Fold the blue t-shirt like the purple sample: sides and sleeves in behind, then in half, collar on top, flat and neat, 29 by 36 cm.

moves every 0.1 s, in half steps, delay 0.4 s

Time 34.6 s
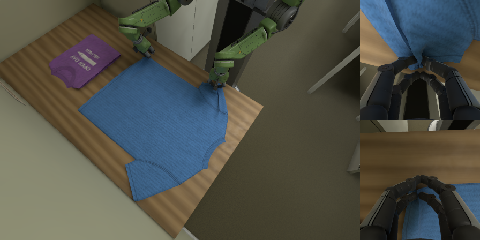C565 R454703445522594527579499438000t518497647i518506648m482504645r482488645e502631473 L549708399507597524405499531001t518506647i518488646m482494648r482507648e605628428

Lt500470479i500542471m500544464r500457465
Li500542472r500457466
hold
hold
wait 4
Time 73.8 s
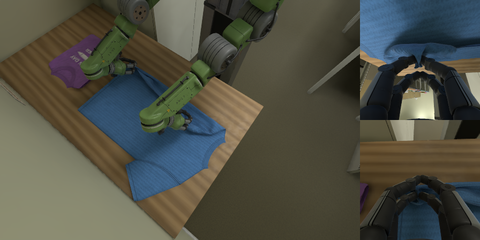C565 R434698420549560563579500438000t518497647i518506648m482504645r482488645e452618422 L505693337551577538440500580000t518504647i518489646m482495648r482505648e528614359

R497508495502500499500 L494516487
R497506495 L493516490502502499500
R497506495 L494514492500504497500
R498506497500500500500 L494510492
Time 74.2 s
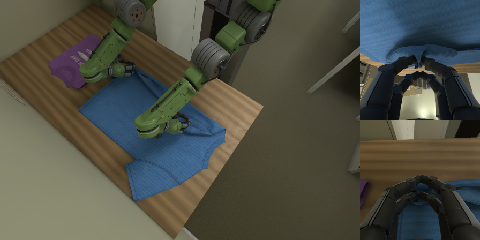C565 R432700418550559564579500438000t518497647i518506648m482504645r482488645e449619420 L503697334554575539442500581000t518504647i518489646m482495648r482505648e522614354

R499504498 L495508493500502500500
L499506496500502500500
R503500500500500500500
hold
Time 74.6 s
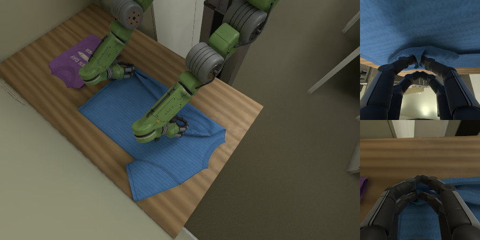C565 R431702417550558564579500438000t518497647i518506648m482504645r482488645e447620418 L502700332556573538443500582000t518504647i518489646m482495648r482505648e517614350

L504498502
hold
hold
hold
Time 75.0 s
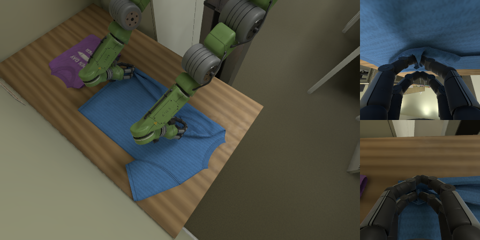C565 R431703417550557564579500439000t518497647i518506648m482504645r482488645e446619417 L501701331557573538444500583000t518504647i518489646m482495648r482505648e516614349

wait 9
Ri500455464
R502496503t500525483i500460470m500467476r500535479 Lt500490494i500516493m500518490r500482490
R500496503t500502495i500486489m500492493r500513493 Lt500509499i500498498m500497497r500503497
R500496503498500501500t500483500i500517498m500520501r500488501 L503498500500500503500t500526500i500479500m500474499r500526499
R500496503t500477500i500528499m500529501r500479501 Lt500530500i500472501m500467499r500532499
R498496504500500503500t500477501m500532501r500474502 L504498502498500501500t500526501i500475502r500528501
R497496502498500504500t500484500m500518501r500485501 L502498503498500501500t500512500
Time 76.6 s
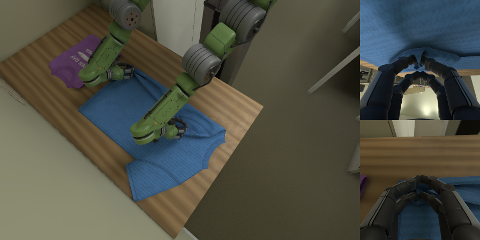C565 R430703417550557564579500439000t518497647i518506648m482504645r482488645e445619417 L501702331557573538444500583000t518505647i518489646m482495648r482505647e515614349

R498496504m500506500r500495500 L501498502498500504500i500495500
R501496504498500501500 L503498500i500499500
R500496503
R501498502498500501500m500499500 L503498500
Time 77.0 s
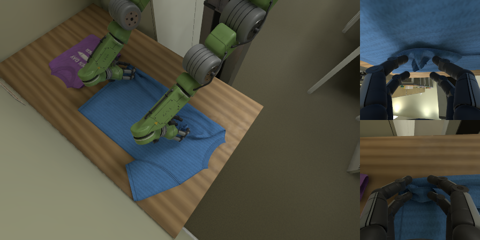C565 R429703417550559564579500438041t518472647i518529647m482531646r482468646e446620417 L501702330556574537444500583055t518536647i518464647m482465647r482535647e516614350

R501498502 L501498502498500501500
hold
hold
hold
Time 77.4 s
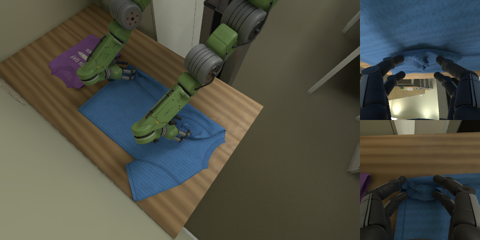C565 R429703417549560563579500439050t518467646i518533647m482534646r482466646e446620418 L501702330555575537444500583060t518538647i518462647m482462646r482538647e517615350

hold
hold
L505496504
hold
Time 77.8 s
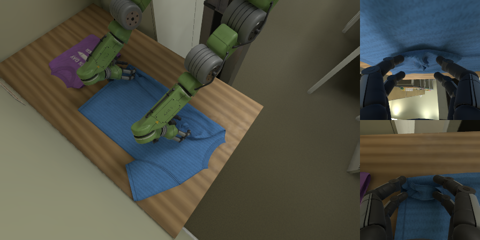C565 R428703417549560563579500439050t518467646i518533647m482533646r482466646e446620418 L500702330554576536444500583060t518538647i518462647m482462646r482538647e518615351

hold
hold
R502496503495500503500t500502500i500497500m500498500r500503500 L505496504498500504500t500497500i500503500m500503500r500497500
R505494504492500506500t500508500i500492500m500492500r500508500 L509494506496502508500t500495500i500505500m500505500r500495500
R507492507489500508500t500512500i500488500m500488500r500512500 L513494508494502509500t500495500i500505500r500495500
